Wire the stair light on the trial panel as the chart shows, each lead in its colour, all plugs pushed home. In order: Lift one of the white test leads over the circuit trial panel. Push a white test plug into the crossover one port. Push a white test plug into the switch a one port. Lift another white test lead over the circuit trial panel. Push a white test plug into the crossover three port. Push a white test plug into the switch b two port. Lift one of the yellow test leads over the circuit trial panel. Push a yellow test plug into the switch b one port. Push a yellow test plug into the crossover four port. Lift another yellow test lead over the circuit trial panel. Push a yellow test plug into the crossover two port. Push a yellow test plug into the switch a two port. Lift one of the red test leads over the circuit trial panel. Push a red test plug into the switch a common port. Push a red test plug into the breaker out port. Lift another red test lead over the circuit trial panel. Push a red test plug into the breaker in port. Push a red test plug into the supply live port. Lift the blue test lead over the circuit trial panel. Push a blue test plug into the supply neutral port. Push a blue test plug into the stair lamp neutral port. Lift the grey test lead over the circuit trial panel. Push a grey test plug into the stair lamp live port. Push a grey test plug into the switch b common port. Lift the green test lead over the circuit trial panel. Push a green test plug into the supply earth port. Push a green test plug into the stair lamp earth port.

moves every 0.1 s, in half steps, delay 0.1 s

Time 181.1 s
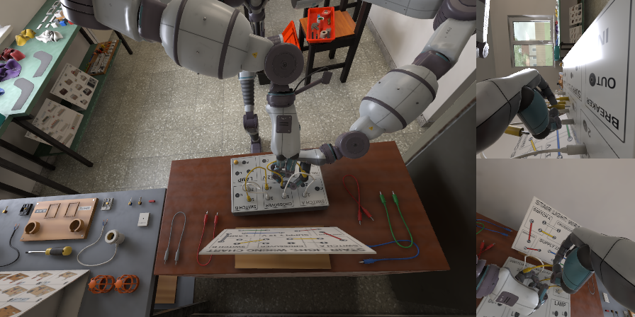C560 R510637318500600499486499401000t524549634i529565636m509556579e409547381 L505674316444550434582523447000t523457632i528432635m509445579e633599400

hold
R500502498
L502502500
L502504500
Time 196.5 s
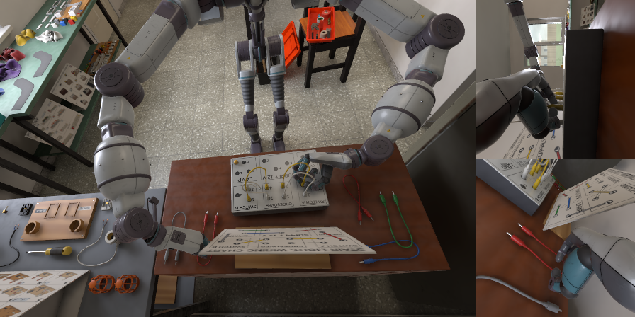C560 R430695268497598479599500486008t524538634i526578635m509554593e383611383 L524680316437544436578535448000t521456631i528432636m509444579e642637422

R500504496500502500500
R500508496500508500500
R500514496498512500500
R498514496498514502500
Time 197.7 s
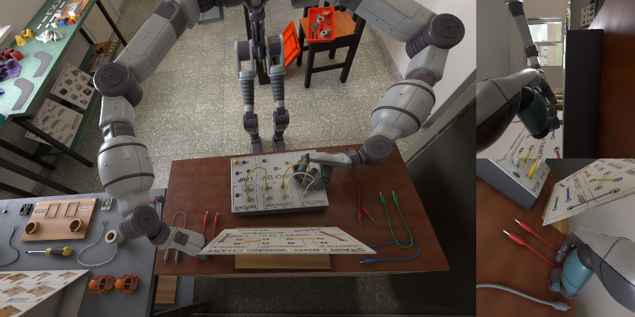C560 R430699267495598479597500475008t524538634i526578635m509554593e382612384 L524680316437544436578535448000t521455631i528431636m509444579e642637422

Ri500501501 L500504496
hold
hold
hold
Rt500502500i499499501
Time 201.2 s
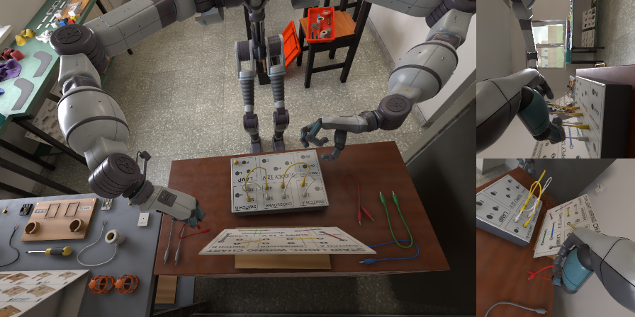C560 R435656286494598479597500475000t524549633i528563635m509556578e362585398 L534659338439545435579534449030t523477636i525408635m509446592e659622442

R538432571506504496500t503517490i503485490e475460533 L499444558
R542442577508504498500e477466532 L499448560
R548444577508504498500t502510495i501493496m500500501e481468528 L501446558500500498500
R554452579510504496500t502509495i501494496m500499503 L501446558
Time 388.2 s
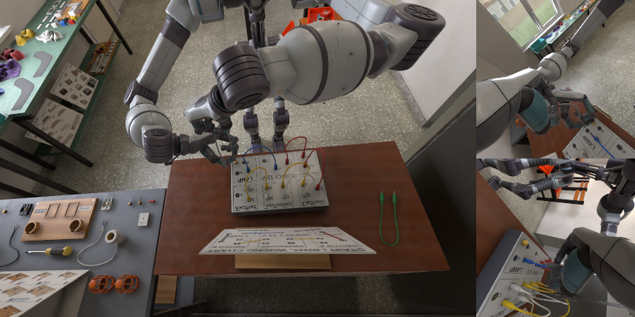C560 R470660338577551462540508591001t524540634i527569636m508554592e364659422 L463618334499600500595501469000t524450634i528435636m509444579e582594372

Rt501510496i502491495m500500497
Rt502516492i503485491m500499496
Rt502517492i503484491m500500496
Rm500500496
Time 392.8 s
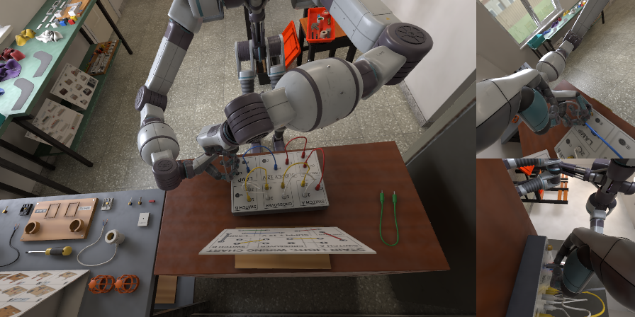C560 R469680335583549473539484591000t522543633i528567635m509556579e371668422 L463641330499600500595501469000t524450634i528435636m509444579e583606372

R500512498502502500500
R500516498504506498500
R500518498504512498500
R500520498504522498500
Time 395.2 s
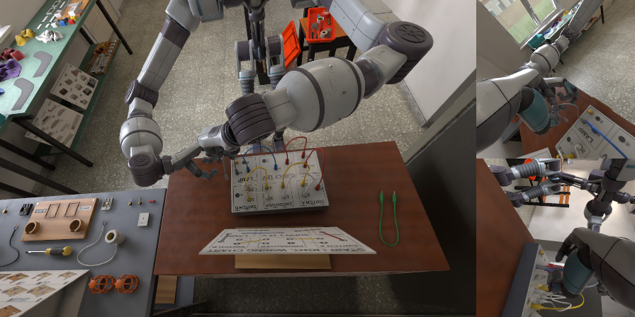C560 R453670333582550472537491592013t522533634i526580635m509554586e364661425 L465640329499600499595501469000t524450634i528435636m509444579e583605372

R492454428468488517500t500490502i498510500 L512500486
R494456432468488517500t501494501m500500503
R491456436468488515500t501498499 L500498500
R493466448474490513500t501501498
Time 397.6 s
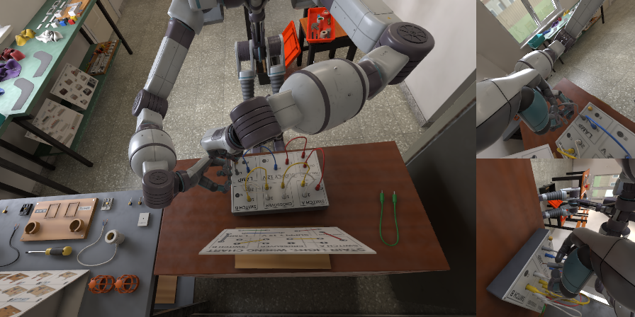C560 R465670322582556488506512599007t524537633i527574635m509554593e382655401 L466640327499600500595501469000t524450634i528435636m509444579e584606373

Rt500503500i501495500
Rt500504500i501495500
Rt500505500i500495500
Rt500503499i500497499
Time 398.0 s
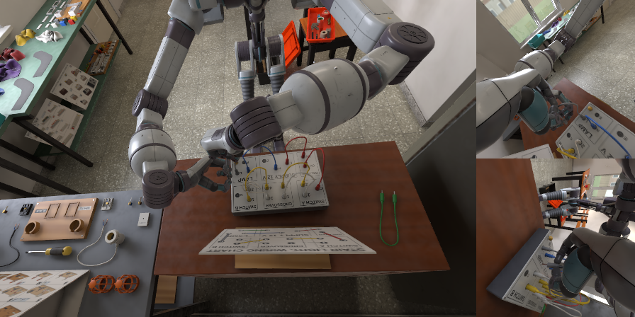C560 R465670322582556488506512599001t524540633i528569636m509554593e382655401 L467640327499600500595501469000t524450634i528435636m509444579e584606373

Rt501510496i501491495m500500497
Rt502516493i503486491m500499496
Rt502518492i503484490m500500496
Rm500500496
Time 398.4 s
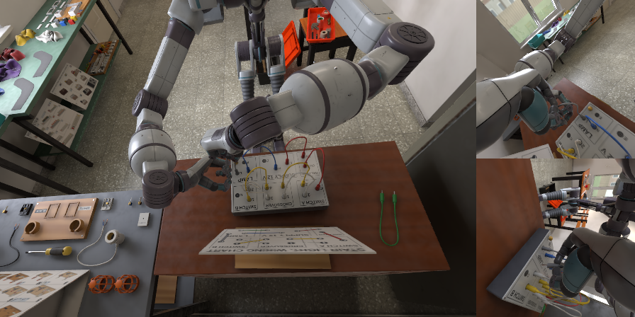C560 R465670322582556488506512599000t524542633i528567635m509554590e382655401 L467640327499600500595501469000t524450634i528435636m509444579e584606373

Rm500500496
Rm500500496
Rm500500496
hold
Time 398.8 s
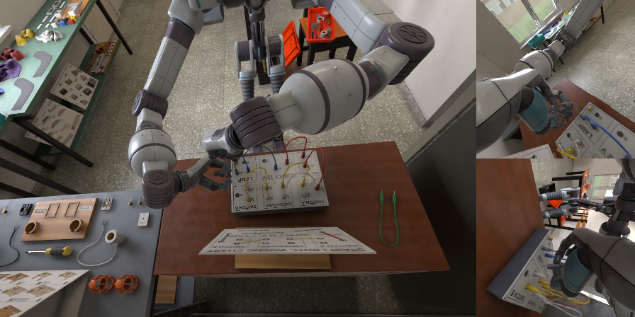C560 R465670322582556488506512599000t522543633i530567635m509554585e382655401 L467640327499600500595501469000t524450634i528435636m509444579e584606373

Rm500500496
L500502500t502489493i502509493m500501503
Lt501502498i500497497m500502509
Rm500501498 Lt500511499i498488499m500500510
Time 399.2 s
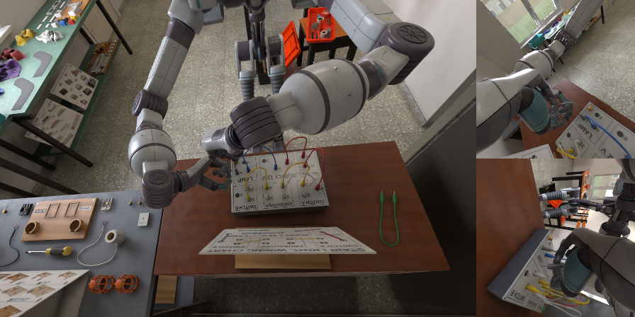C560 R465670322582556488506512599000t522543633i530567635m509554580e382655401 L467640327499600500595501469000t524450634i528435636m509445581e584606373

Lt500513500i498487500m500500509
Lm500500506
Lt500504500i500497500
hold
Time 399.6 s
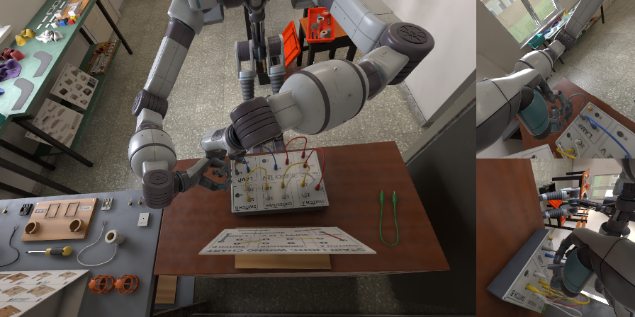C560 R465670322582556488506512599000t522543633i530567635m509555579e382655401 L467640327499600500595501469008t524462633i526421635m509446592e584606373

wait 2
R500502500 L500496500
R502502494506504498500e502496496 L500474500e500478498
R506502486514508494500 L506450498
R508504480520510490500t505517491m500501500 L532440487498500500500
R511510476526512487500 L563452475498498500500
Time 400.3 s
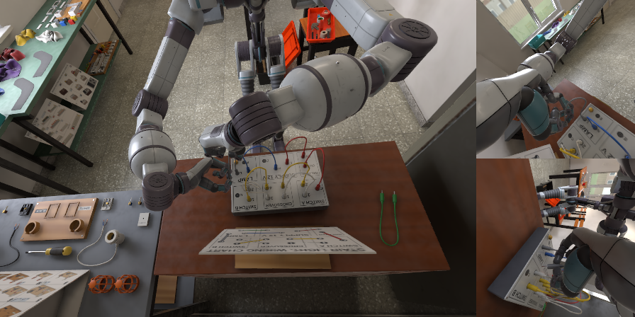C560 R465670320583555489509507599000t522543633i530567635m509555579e383654400 L467635327499600499595501469008t524462633i527422635m509446593e584602372

R511510472528514487500 L587468464496498500500e554484517
R513508472526514487500 L599486460496498500500e558492519
R510510478522514488500 L603494460496498500500e559500523
R508514482518510490500 L601496460496498502500e555502523
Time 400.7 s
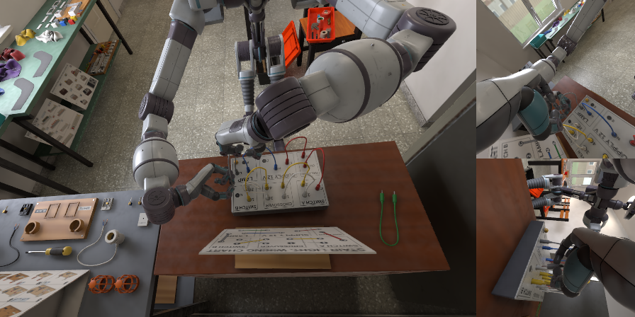C560 R468672315586550491517487598000t522543633i530567635m509556579e389657397 L483628320499600497596500470008t524462633i527422635m509446593e594599375

R504518490510506494500 L601494460496498502500e551502523
R502522496 L601500460496498500500e547504523
R500516500502502500500 L601500460494498500500e547496523
L601498460494498500500
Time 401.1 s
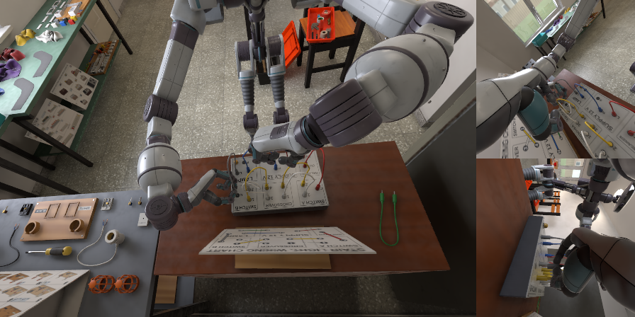C560 R469675313588546491521478595000t522543633i530567635m509556579e392659397 L504627312497600494596501472008t524462633i527422635m509446593e605600381

L603498462496498500500
L601502462496498500500
L599508460494498500500e530500517
L599518460e528500519
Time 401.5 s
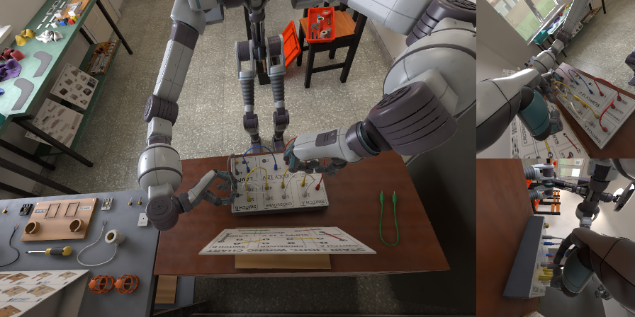C560 R469676313588546491522477595000t522543633i530567635m509556579e392659397 L525627304496599490596501473008t524462633i527422635m509446593e613601385

L597528462494498500500e526504515
L595540464
L589552466496498500500
R500498498 L583560468496498500500
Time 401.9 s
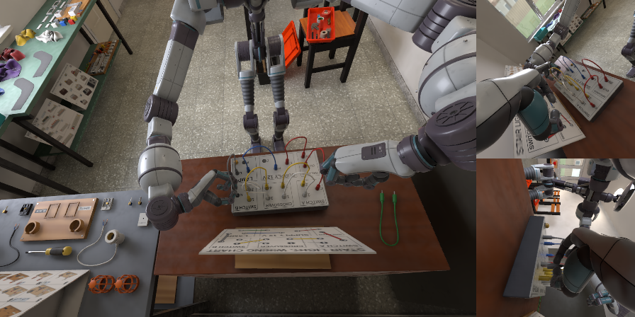C560 R469676313588547491522477595000t522543633i530567635m509556579e392659397 L545632296496599486597501474008t524462633i527422635m509446593e619602389

L575572470494498498500
L569580474e510526510
L563584475496500500500e506526508
R500500500 L561586477e502530508
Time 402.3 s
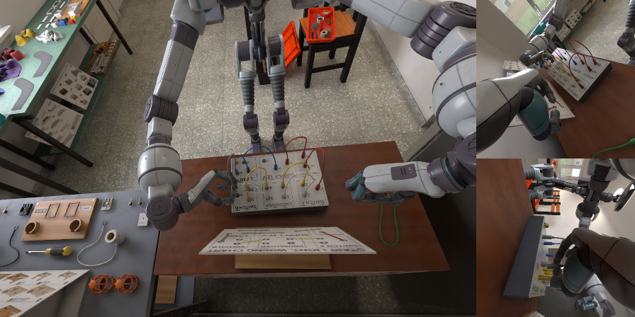C560 R469676313588547491522477595000t522543633i530567635m509556579e392659397 L561647290496599483597500475008t524462633i527422635m509446593e621608391

L558588479496498500500e500534506
L556592479e496532506
L554592479496498500500
L548594481
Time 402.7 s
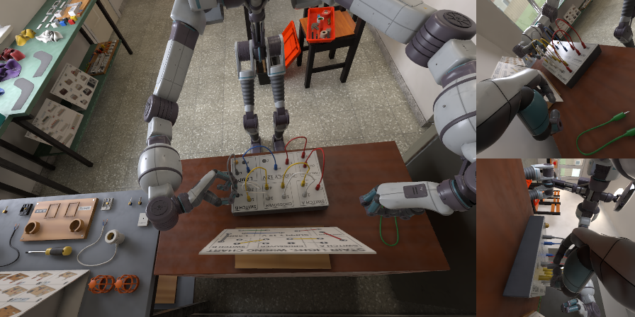C560 R469676313588547491522477595000t522543633i530567635m509556579e392659397 L574665285495598482597500476008t524462633i527422635m509446593e621615392

L536598487
L524598491498500498500
Rt506517491i501486492 L512584496
L504558498e490518502
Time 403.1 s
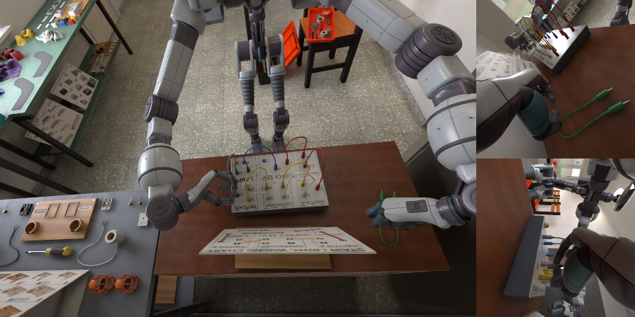C560 R469676313588547491522477595000t522543633i530567635m509556579e392659397 L582685282495598481597501476008t524462633i527422635m509446593e616623391

L500528500
hold
hold
hold
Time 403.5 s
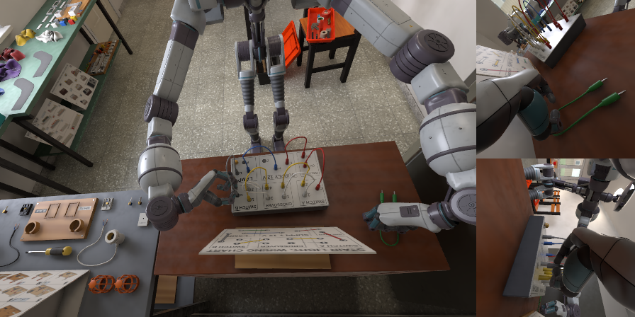C560 R469676313588546491522477595000t523542633i528567635m509556579e392659397 L582693281495598480597500476008t524462633i527422635m509446593e615626390

R500496500 L500474500t500501500i499499500
R500490500 L498444502498500500500t500505500i499495500
R500486500 L486416514496500498500t500508501i499492500
R500490502500500498500 L471410529494502498500t500509500i499490500e553466529
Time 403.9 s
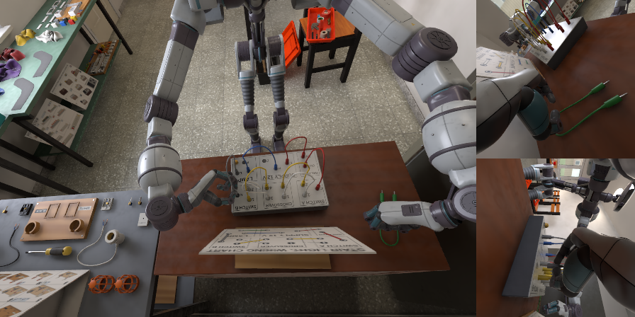C560 R469675313588546491522477595000t523542633i528567635m509556579e392659397 L582688281495598479597500476010t524464633i526420635m509446593e617624391

R502502502500500486500 L453412543490504496500t500509502i499491500
R502512500501500474500 L445418551488506496500t500506500i499495500
R502514500500500478500 L437426555488506496500
L437424555490506496500e541472533
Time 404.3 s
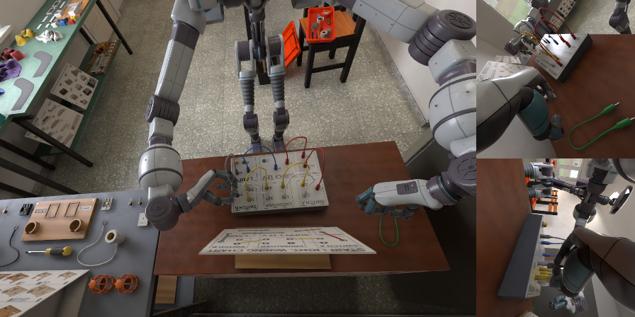C560 R469674313592538491519475595000t523542633i528567635m509556579e394661397 L574670289499596473596494474027t524475634i525409635m509446593e628618399

L437424557490506496500e533468525
L439422557488506496500e528468521
L437426557488506496500e524472519
L435426557488504498500e520472516
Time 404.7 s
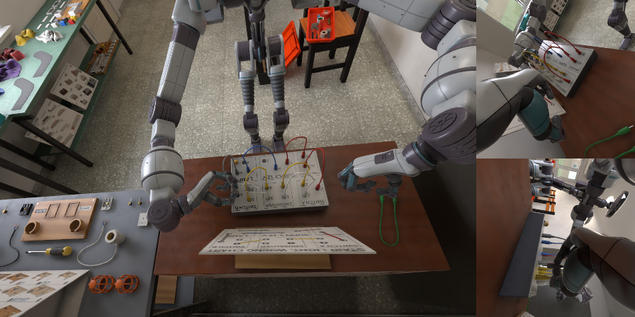C560 R470675313593534491518474595000t523542633i528567635m509556579e395662398 L561654300502593464595487472028t524475633i525409635m509446593e636612405

L433434559486502498500
L433432561484500498500
L429440564484498498500
L427442564482496498500
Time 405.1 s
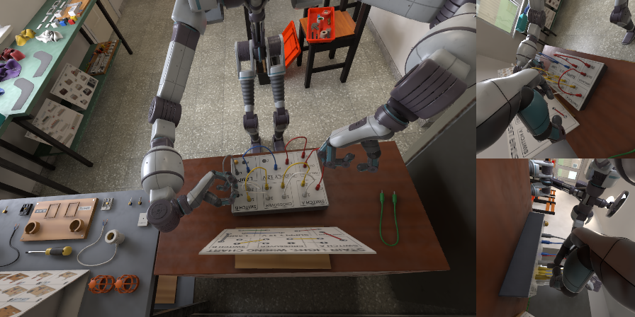C560 R470675313593534491518474595000t523542633i528567635m509556579e395662398 L547640312505589454594481472028t524475633i525409635m509446593e640606408

R500500500 L423450566480494500500e506474504
L420458568478492502500
L418468572476486503500
L416480572474482505500
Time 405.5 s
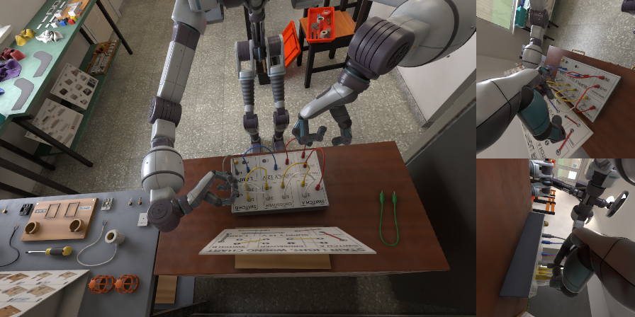C560 R470675313593534491518474595000t523542633i528567635m509556579e395662398 L532629326509581442595476480028t524475633i525409635m509446593e641601408

L412494568474478505500
Rt504517491 L411506562474476505500
L409520552474474505500
L409530542476472507500e419528432
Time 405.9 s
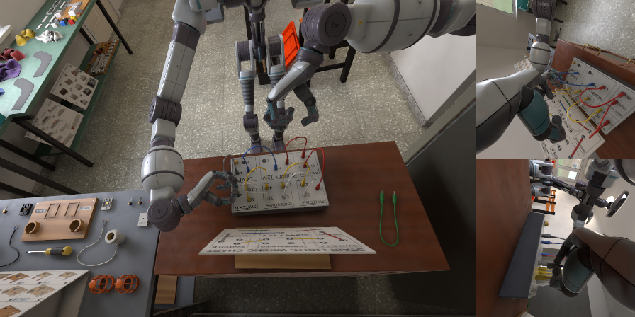C560 R470675313593535491518474595000t523542633i528567635m509556579e395662398 L514626339517570430597476500028t524476633i525409635m509446593e636602403

L407538530478470508500e402538424
L407546522480468508500e384548421
L408558514482466508500e370556425
L410566506484466508500
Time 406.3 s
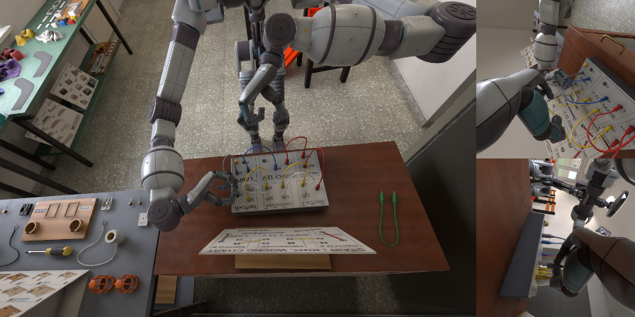C560 R470675313593535491519474595000t523542633i528567635m509556579e395662398 L496633345529559425596483524028t524476633i525409635m509446593e617609388

L412570500486464508500
L412574496486464508500
L410576494486464506500e355562469
R500500500 L414574492488466506500e360556481
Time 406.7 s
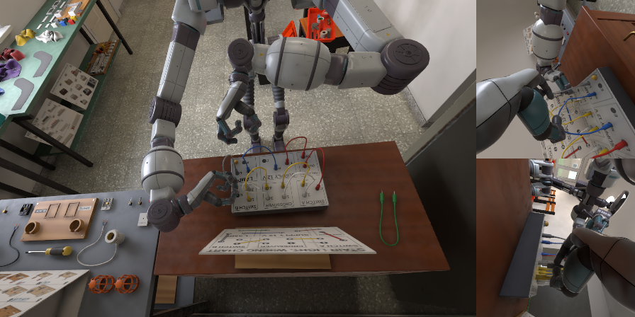C560 R470675313593535491519474595000t523542633i528567635m509556579e395662398 L478647346544555429587493549028t524476633i525409635m509446593e588623377

L430558494490472504500e388544491
L452544497492482502500e422534498
L478522498496490502500
hold
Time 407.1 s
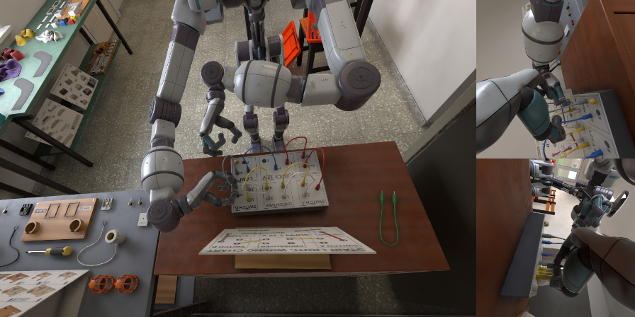C560 R469675313593534491518474595000t523542633i528567635m509556579e395662398 L464659345556552435575501566028t524476633i525409635m509446593e565632374

L502500498500500500500
Rt503517491
hold
hold
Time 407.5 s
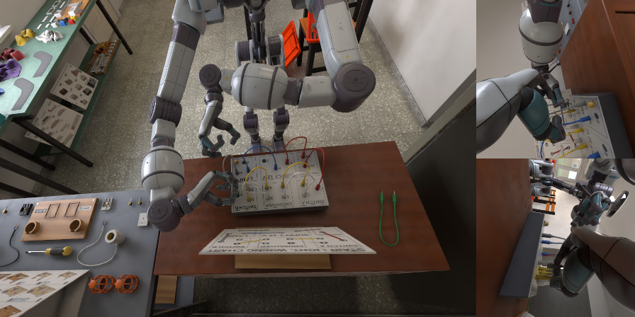C560 R470675313593535491519474595000t523542633i528567635m509556579e395662398 L463660344557552436574501567028t524476633i525409635m509446593e563634374

hold
hold
R500500500498500506500
R500500500496502512500
R500500500494502516500e482484500
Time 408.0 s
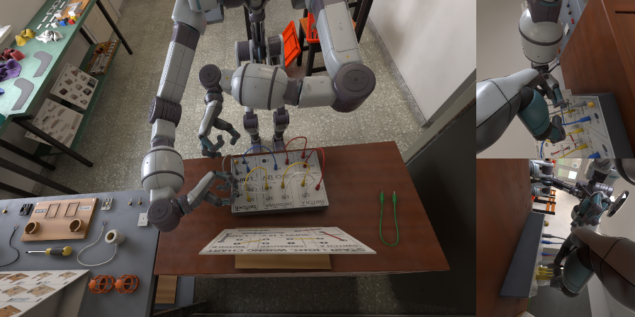C560 R470675313593536491519475595000t522542633i528567635m509556579e395662398 L463660344557552436574501567028t524476633i525409635m509446593e563634374

R500502500494500516500
R498500500494500516500
R498504500494500516500 L500502500
R500508500
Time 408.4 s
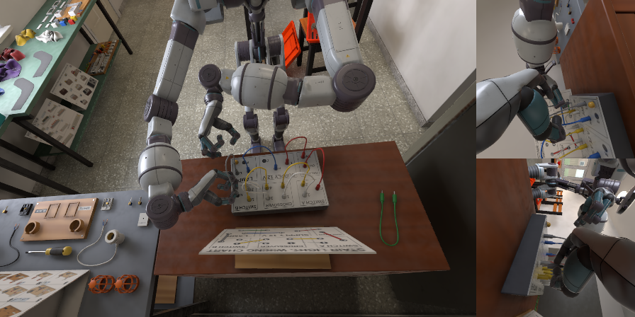C560 R469676313588545489522481596000t522542633i528567635m509556579e392659398 L463660344557552436574501567028t524476633i525409635m509446593e563633374

R500516500500500504500
R500518500
R500512498
R502506500
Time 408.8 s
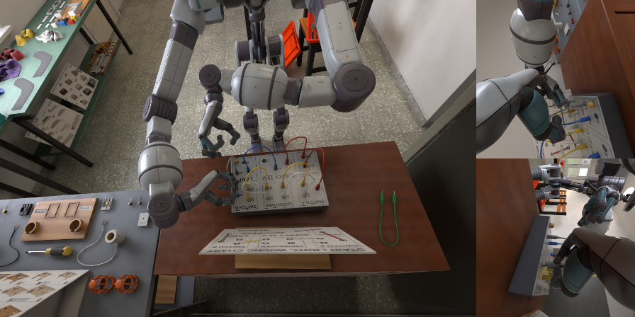C560 R469678313586549488523484596000t522542633i528567635m509556579e391659398 L463660344557552436574501567028t524476633i525409635m509446593e563634374

hold
hold
R500504498
hold
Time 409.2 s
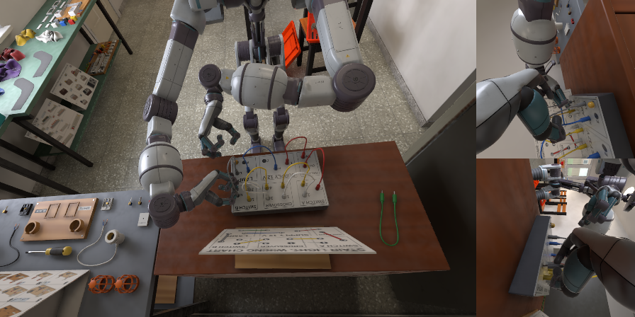C560 R469679313586549488523484596000t522543633i528567635m509556579e391659398 L463660345557552436574501567028t524476633i525409635m509446593e563633374

R500498500
R500492500
R500490500
R500490500
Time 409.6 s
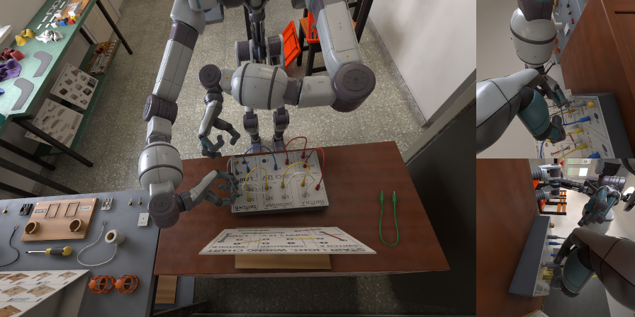C560 R469678313586549488523484596000t522542633i528567635m509556579e391659398 L463660344557552436574501567028t524476633i525409635m509446593e563634374

R502496502
R504500502
R504504502
R504504502
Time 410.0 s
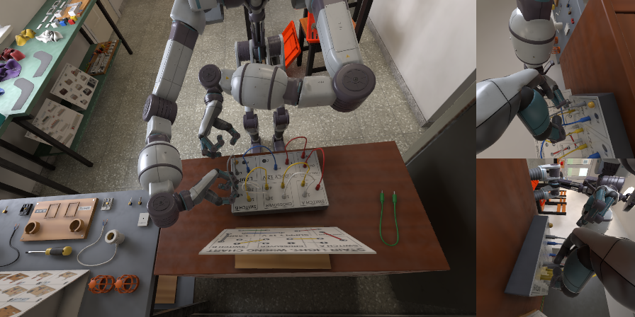C560 R470677313586549488523484596000t522542633i528567635m509556579e391659398 L463660344557552436574501567028t524476633i525409635m509446593e563633374

R504506502
R502506502
R500508500
R500510500
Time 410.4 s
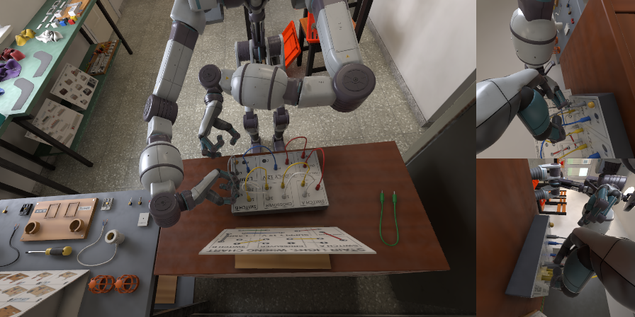C560 R470678314586549488523484596000t522542633i528567635m509556579e391660398 L463660344557552436574501567028t524476633i525409635m509446593e563633374

hold
hold
hold
R500498500
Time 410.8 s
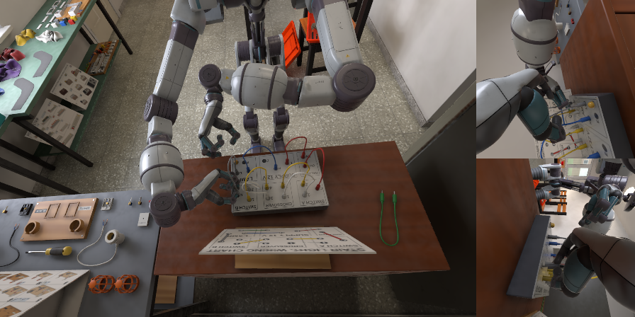C560 R470679314586549488523484596000t521543633i528567635m509556579e391660398 L463660345557552436574501567028t524476633i525409635m509446593e563633374

R498492500
R500490500e492494500
R500490500
R496496500
